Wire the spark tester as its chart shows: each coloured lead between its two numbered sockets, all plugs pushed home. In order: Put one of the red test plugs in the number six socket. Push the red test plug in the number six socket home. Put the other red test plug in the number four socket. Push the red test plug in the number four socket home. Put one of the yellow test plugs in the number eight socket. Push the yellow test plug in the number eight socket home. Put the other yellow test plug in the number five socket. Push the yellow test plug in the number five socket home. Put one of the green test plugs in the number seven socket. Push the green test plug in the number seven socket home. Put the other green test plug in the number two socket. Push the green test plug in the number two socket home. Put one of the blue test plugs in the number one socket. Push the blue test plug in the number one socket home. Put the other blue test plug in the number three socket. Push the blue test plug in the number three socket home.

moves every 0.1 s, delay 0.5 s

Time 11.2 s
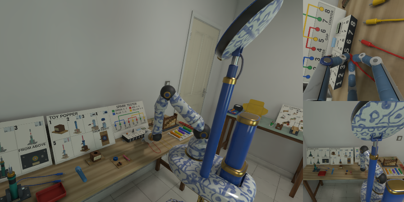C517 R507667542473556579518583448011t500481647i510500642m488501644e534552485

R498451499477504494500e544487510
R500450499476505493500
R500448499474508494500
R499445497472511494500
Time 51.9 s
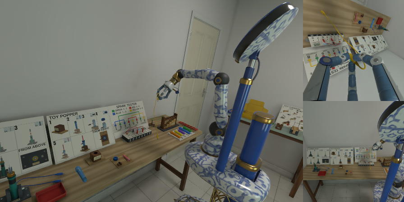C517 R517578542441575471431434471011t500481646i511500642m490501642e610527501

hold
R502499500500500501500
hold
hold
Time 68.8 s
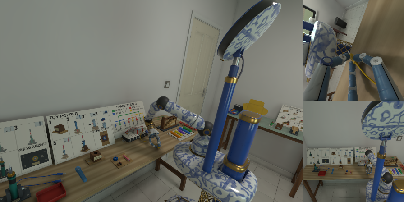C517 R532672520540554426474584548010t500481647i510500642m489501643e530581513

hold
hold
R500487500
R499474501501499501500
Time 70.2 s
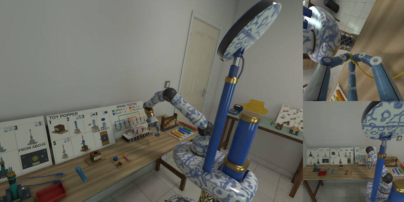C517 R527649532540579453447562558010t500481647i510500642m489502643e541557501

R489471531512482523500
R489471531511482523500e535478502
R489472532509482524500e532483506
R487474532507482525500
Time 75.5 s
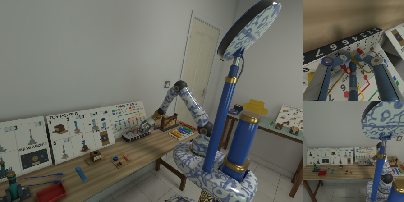C517 R495663563436576489425435489009t500487645i512504644m488505645e558551526

R497491500505500475500i500500499m500501500
R497491500505500475500m501499500
R498493500504500480500i499498499
R499496500
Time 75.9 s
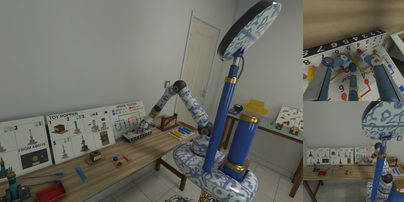C517 R494661563456589491412455486017t500484646i515509647m485509647e552550517

R500499501501500497500m500499499
hold
hold
hold
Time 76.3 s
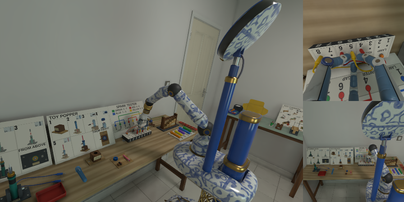C517 R494658563487599497402487484018t500483647i515509647m485509647e542556506

R501498499501501500500t500503500i497498500m502499500
R500497499t500505500i495497500m504498500
R500497499t500505500
R500499500t500505500i496498500m504498500
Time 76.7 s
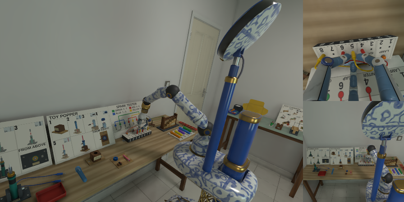C517 R494658563489599498402489484017t500483647i514508647m486508646e541557506

Rt500503499i496498498m503498499
R500501500t500508496i489493494m510494495
R500502500t500502499i498499499m501499499
R500503500t500499500i501500500m499501500
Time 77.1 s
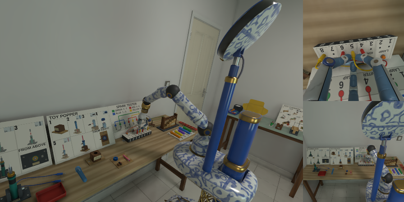C517 R494657562489599499402489485011t500487647i511507647m488507646e542557505

R500504500t500502499i497498498m503499498
R500505500t500506497i492496495m508496496
R500505500t500510495i487493492m513493493
R500507500t500511494i486492491m515492491
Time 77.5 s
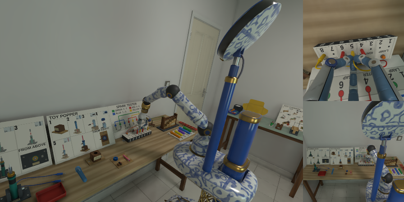C517 R494658562489599499402489485001t500491646i507504646m492504645e542557505

R500509500i486492491
R500510500
R500510500
R499508500i485492491m515491491
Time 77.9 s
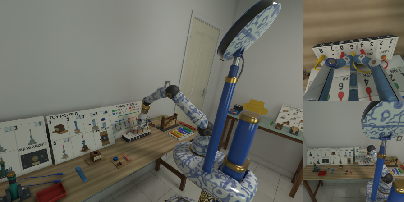C517 R494659562489599499402489485001t500492645i507504645m492505645e541557505

Rt500511494
Ri485492490
R500507500
hold
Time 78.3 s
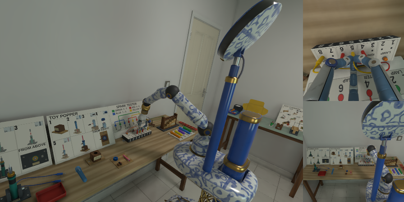C517 R494661562489599499402489485000t500493645i507503645m492505645e541558506

hold
R500503500t500505497i491495494m510494494
R500499500t500496500i501501499m500500499
R500496500t500489502i509505502m492504502
R500492500t500489502i510506502m491505502
R500488500m492504502
R500486500m497502501e501497496
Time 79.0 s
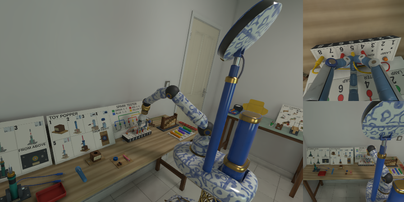C517 R494661562489599499402489485000t500493645i507504645m492505645e541558506

R500482500i501501500
R499475500
R500463500
R500453500
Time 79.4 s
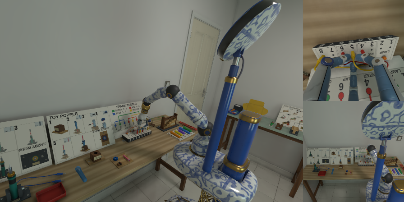C517 R494658562489599499402489485020t500481647i516509646m484509646e542556505

R500447500
R500449501e511489496
R500458500
R500470500
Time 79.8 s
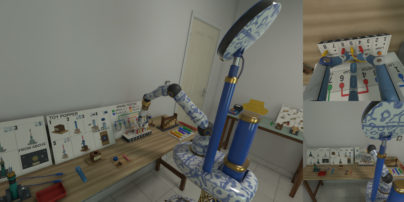C517 R494649562489599499402489485022t500481647i517510646m483510647e543554504

R500484500
hold
hold
hold
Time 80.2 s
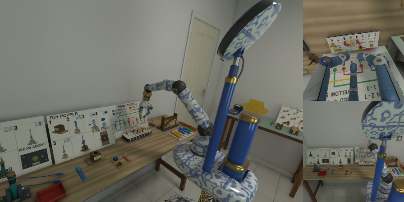C517 R494627562489599499402489485022t500481647i517510646m483510647e550547501

hold
hold
B500498500
B500491500
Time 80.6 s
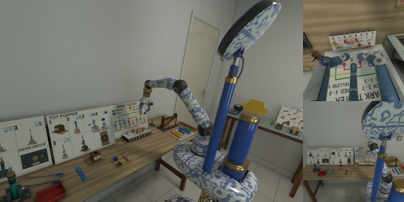C517 R494622562489599499402489485022t500481647i517510646m483510647e551546501

B500480500
B500469500
B500460500
B500452500
B500446499
B500441499
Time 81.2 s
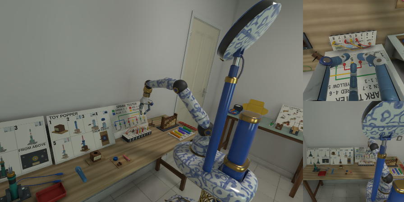C517 R496623564490599499402490485022t500481647i517510646m483510647e554546504

B500438500
B500438500
B500440499
B500444499
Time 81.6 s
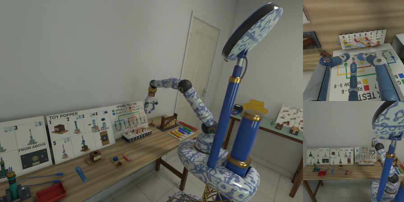C517 R508623576490599499402490485022t500481647i517510646m483510647e568546518

B500450500
B500458500
B500467500
B500477500
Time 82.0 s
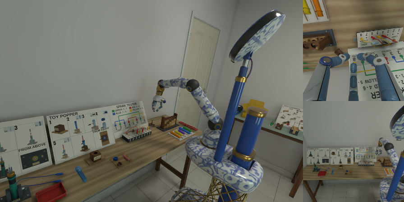C517 R527623594489599499402489485022t500481647i517510646m483510647e586546535

B500488500
hold
hold
hold
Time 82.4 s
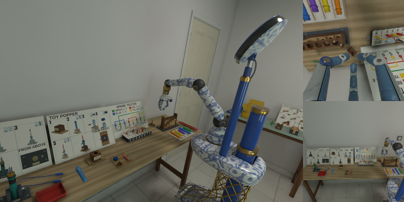C517 R541623608489599499402489485022t500481647i517510646m483510647e599546548

hold
hold
R502505510504496497500
R504512521508492493500
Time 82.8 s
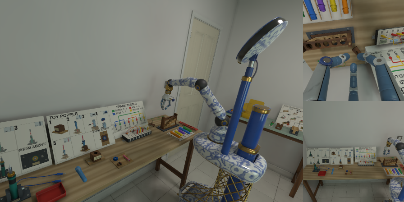C517 R544623611489599499402489485022t500481647i517510646m483510647e601546550

R505521535512487488500
R507526543515483484500
R509528548516481482500
R509529548516481481500
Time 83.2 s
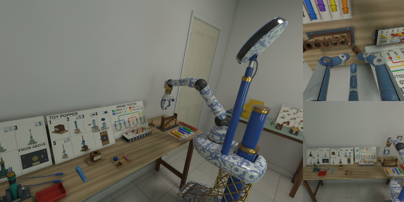C517 R544623612490599499402490485022t500481647i517510646m483510647e600547550

R509529549515481479500
R508530549514482478500e475545513
R508530550513483477500e478550515
R508531549512483477500e482552518
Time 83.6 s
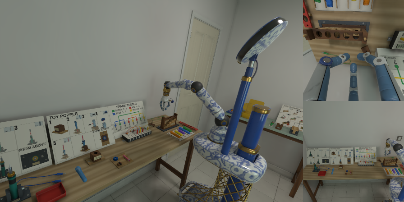C517 R547630625504599513406508468022t500481647i517510646m483510647e594554554

R510534549511485477500
R511536545509487479500
R510534532506492486500
R508529518
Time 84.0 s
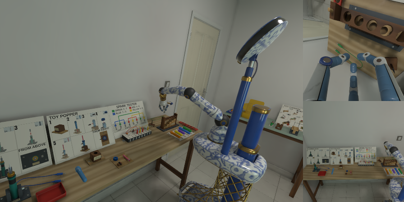C517 R551642646525590536424542450022t500481647i517510646m483510647e584570560

R504517508502499499500
hold
hold
hold
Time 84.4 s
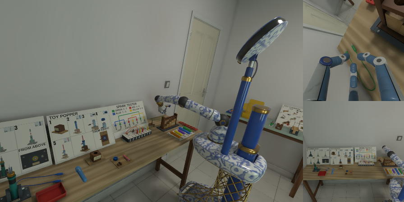C517 R555655666542572555454569444022t500481647i517510646m483510647e579593570

hold
hold
R501500500
hold
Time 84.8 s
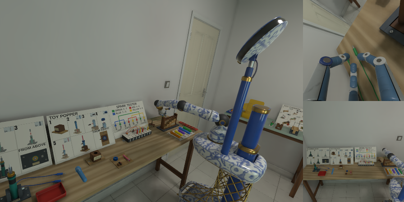C517 R557663671544568558459573445022t500481647i517510646m483510647e579600574

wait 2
R503503504500499500500
R506508509
R509515515500499500500
R510519518500498501500
R509521515
R505519509
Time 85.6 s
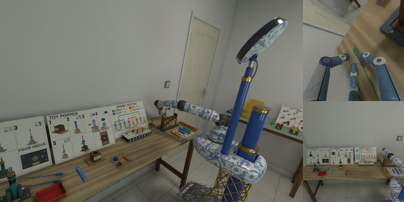C517 R557663671544568558459573445022t500481647i517510646m483510647e579600574

R503516505
R502511503
R501506501
Ri500502501
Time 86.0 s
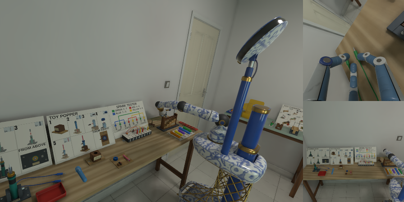C517 R561670678543568559460573444022t500481647i517510646m483510647e581604579

hold
Ri500505502m499505501
Ri491498500m508498500
Ri485494493m515494493
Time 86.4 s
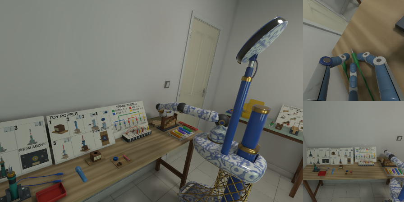C517 R562674679542568560460573444020t500481647i516508646m484508646e582607580

R502503501i487495493
Ri491499495m509499495
Ri492502497m508502497
hold
hold
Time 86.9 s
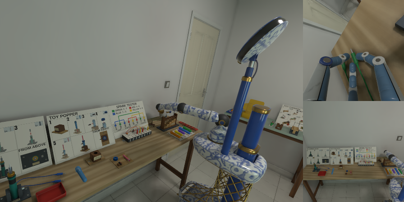C517 R562675679542569560460573444015t500481647i513505646m487505646e582608580

hold
hold
hold
R500497500
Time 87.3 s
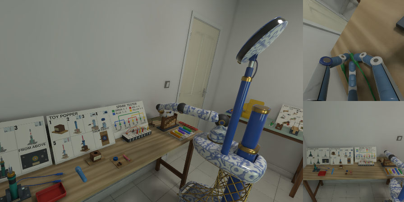C517 R562676680542568559460573444012t500481647i512502644m489503644e582608580

R500493500
R500490500
R500490500
R500493500
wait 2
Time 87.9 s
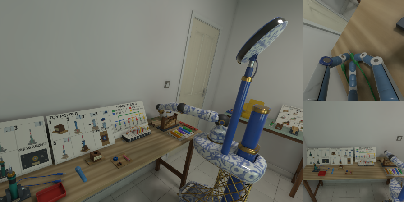C517 R562675680542569559460573444013t500481647i512504645m489505644e582607580

hold
Ri484494490m515493490
hold
Ri484495491
